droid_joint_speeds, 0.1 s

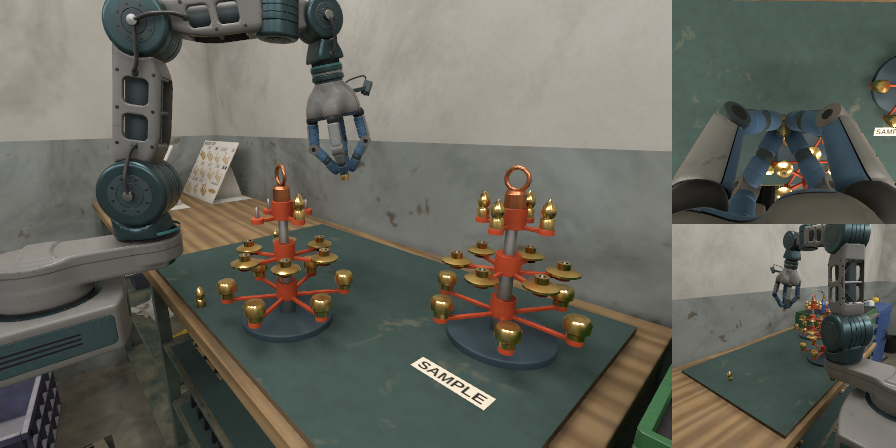R joints 6 25 1 91 -20 76 123, 567 -172 260, 19 -2 -98, -70 -71 -12, 13, tips 0 -16 156, 15 0 157, 0 15 157, -16 0 157. Torso joints 580. Base. Camera 87 -739 339, 61 75 -26, 78 -63 -1

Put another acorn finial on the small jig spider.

[0.35, 0.12, -0.68, 0.53, -0.74, 0.19, 0.29, 1.00, 0.000, 0.000, 0.000, 0.000, 0.000, 0.000, 0.000, 0.000, 0.000, 0.000, 0.000, 0.000, 0.000, 0.000, 0.000, 0.00]
